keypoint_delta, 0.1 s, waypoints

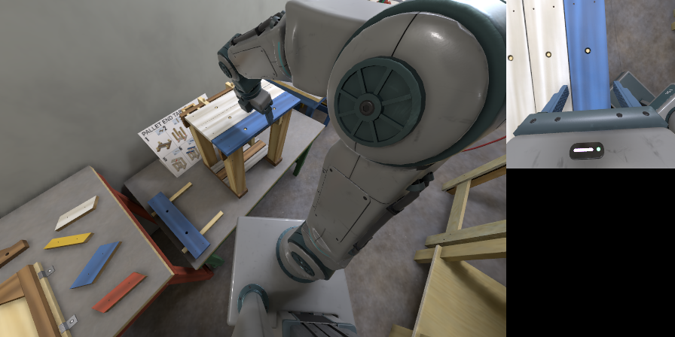R 25 396 469, 27 93 27, 71 0 -70, 85. Base. Camera 819, 0 85 53, 100 0 0

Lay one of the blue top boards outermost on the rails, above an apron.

R501490499500499502500500502
